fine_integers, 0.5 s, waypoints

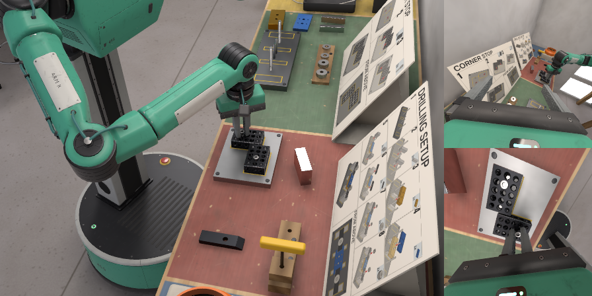R 523 -45 54, -1 1 -100, -62 -78 -1, 12. L 468 435 331, 65 -68 -33, -71 -70 3, 110. Base. Camera 1074 -786 886, -46 55 -69, 80 59 -7
52291,-4514,5402,-29571,10313,169,1158,46778,43452,33136,20747,-8487,14526,11000,0,0,0

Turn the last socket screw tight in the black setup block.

52421,-4664,5526,-21988,22360,91,12,46750,43386,33170,20758,-8507,14527,11000,-5,-31,4
